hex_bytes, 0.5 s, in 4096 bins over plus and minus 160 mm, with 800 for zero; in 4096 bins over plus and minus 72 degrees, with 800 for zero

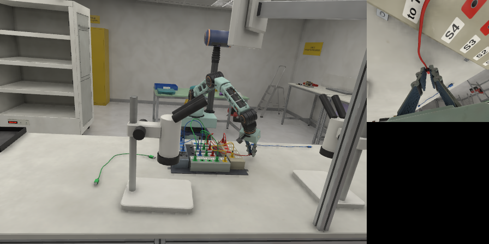R 446 559 1245, 31 88 37, -76 0 65, 12. Base. Camera 606, 2 31 95, 100 -8 0

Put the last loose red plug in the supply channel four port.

6C08104B586EA6496BFF6800800800
